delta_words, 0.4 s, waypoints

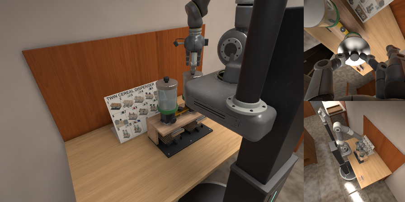R 200 270 821, 1 100 5, 22 -5 97, 28, tips 0 -26 175, 30 99 175, 0 25 178, -30 94 176. Base. Camera 678, -4 48 88, 100 8 0

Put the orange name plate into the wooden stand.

R up 42 open 53t500472500i500522486m500526500r500526485 B501500500
